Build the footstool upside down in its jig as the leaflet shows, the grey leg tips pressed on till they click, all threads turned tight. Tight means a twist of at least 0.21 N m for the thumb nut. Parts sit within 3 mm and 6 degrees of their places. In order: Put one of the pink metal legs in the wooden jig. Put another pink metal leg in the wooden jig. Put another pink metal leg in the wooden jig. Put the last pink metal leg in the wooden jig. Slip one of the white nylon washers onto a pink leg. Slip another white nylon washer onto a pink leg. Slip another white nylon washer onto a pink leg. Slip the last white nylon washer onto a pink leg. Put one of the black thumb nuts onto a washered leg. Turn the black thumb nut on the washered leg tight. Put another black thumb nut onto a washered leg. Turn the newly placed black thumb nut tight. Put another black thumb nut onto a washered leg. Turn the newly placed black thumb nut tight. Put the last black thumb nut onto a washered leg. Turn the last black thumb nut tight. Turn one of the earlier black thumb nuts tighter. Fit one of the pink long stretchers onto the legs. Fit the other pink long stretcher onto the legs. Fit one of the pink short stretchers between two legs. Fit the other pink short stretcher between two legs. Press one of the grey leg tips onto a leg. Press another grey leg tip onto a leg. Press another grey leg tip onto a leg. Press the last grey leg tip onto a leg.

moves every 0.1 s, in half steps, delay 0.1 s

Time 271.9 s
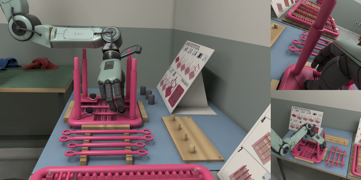C515 R487574473519598496484499401033t519530649i530582650m508582650r487548579e392513514

R511500523500470502500
R511502521500472502500
R508500517502476500500
R503500510502486500500
hold
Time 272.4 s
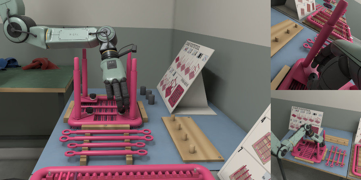C515 R489574479518598502510500400033t519530649i530582650m508582650r487548579e386515515

R500500500
hold
R500500500t500501500i500499500m500499500
R496506499
R492512499
R494516499
R498516500t500502500i500498500m500498500
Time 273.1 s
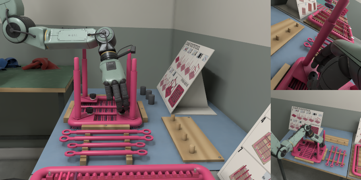C515 R488576479517598502510500401032t519531649i530582650m508582650r487548579e385515515

R500512500500504500500t500506500i500495500m500495500
R500508500500506500500
R500504500t500505500i500495500m500495500
R500502500500498500500t500505500i500495500m500495500
R500502500500494500500t500499500i500495500m501500500
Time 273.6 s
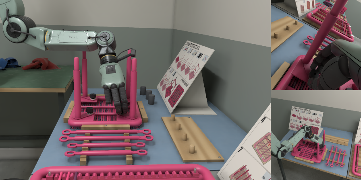C515 R488579479518598501508500400022t520536649i530577650m508577650r487548579e386515515

R498502500500494500500t500502499i500499499m500499499
Rt501516495i499494498m500493497r500500499
R500500502500504500500t503530489i498487495m499486494r500500496
R500500502500518500500t503533487i498484494m499484493
R500500500500530500500t502526491i498487496m499487495r500500496
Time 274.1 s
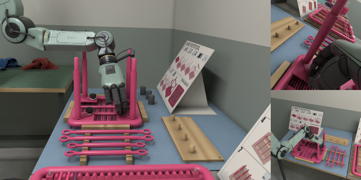C515 R488579479518598502510500400017t520538648i531575650m508575650r487548578e385515515

R500498500500536500500r500500497
R500498500500536500500t504525491r500500497
R500500500500536500500m500488495r500500497
R500500500500536502500r500501497
R500498500500536502500
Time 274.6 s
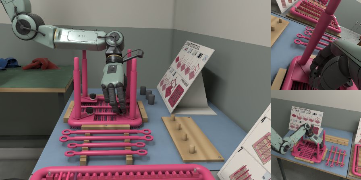C515 R488579479518598496478500402016t518539648i531574650m507575649r487548573e395511516

R500500500500536500500t506527490i497487495m500487494r500501497
R500500500500538500500t507531487i497485494m500485493
R500500500502538502500t508535486i497483494m499483493r500501498
R500500500502536502500t509536484i497483493m499482492r500502499
R500500500500536500500
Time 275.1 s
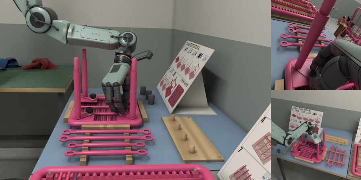C515 R488579479515598490446500416015t517539648i531573649m508575649r487550569e409504516

R500500500500536500500i496483493r499501499
R500498500500534502500
R498498500500522502500
hold
hold
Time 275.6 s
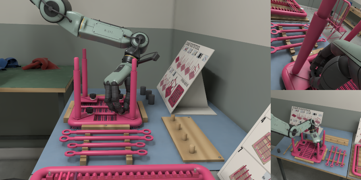C515 R489579479511598486424499435015t517539648i531573649m508575650r486551567e422494515

Rt508528490i497487495m499486494
R498500500500496500500t503510497i499495498m500495498
R498500500500490500500t500499500i500501500m500501500
R496500500500482500500
R498500500500474498500i500501500m500501500
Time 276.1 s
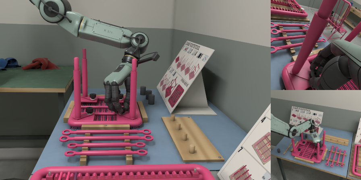C515 R488579479511598486426499433018t517538648i531574649m508576650r486551567e421495515

R498500500500468498500t500500499i500501500m500501500
R498500500500464500500t499498500i500503500m500503500
R498500500500462500500t499498499i500504500m500505500
R500500500500464500500t499498500
R500500498500464498500i500501500m500501500r500500501
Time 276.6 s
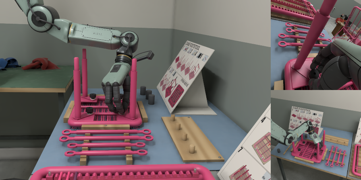C515 R488579479515598491449500414024t517535648i532577650m508579650r486551567e408505516

R500498498500464498500t501499501m500499500r500498505
R498500498500464500500t502499501i499500500r501497508
R498500498500464498500r501497508
R498500498500466498500t502500500r501499507
R500500500498466498500
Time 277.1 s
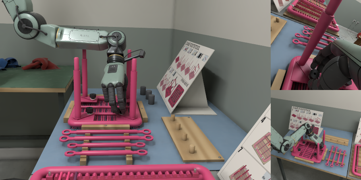C515 R488579479517598497481500402027t518533649i531579650m508580650r487548575e395511516

R500500500498466498500t501502500i500499500m500499500r500500503
R500500500500474500500t501505500i500496500m500496500
R500500498500482500500m500496500
R500500498500488500500t500504500i500496500m500496500
R498502500500492500500t500499500i500496500m500501500
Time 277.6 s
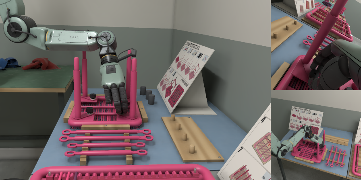C515 R488579479517598501508499400021t519536649i531576650m508577650r487548579e386515516

Rt500507498i499497499m500497499
R500502500502504498500t502522493i498491497m500490496r500501497
R500500502500518498500t504535486i497484494m499484493r500500496
R500500502500532500500t503529489i498487495m500487494
R500500500500536502500t503526491i498487496m500488495r500500497
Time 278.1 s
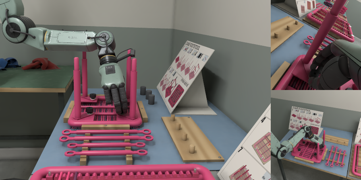C515 R488579479518598501506500400017t519539648i530575650m508575649r487549577e386515516

R500500500500536502500t505528489i498485495m500486494r500500497
R498500500500538500500t508532487i497484494m499484493r500500497
R498500500500538500500t510536485i497483494m499481492r500500497
R498500500500538502500r500501497
R498500500500538502500t511535485r500501497
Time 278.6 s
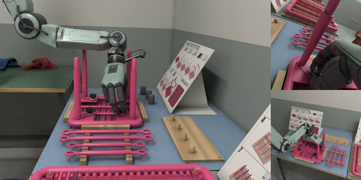C515 R488579479518598495472500404015t515540648i531573649m508576649r487548572e398510516

R498500500500538500500t512535485m498481491r500501497
R498500500502538500500
R498500500502538502500t514535485r500501498
R498500500500538502500
R498500502500538500500
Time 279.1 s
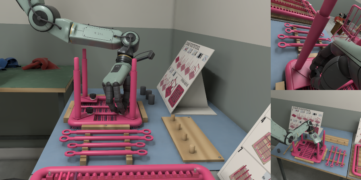C515 R489579479515598489441500419015t514540647i532573649m508576650r487550568e412502516

R496500502502536500500t515535485r499502499
R496500500502522502500
hold
R496500502500504500500t517535485i496483493
hold
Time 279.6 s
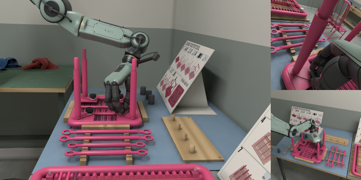C515 R489579479511598486424500435015t513540647i532573650m508576650r486552567e422494515

Rt518535485m499480491
Rt514527490i497487495m499485494
R496500500502500500500t505510498i499495499m500495498
R496500500502498500500t499500500i500501500m501500500
R496500500500492500500t500499500m500501500
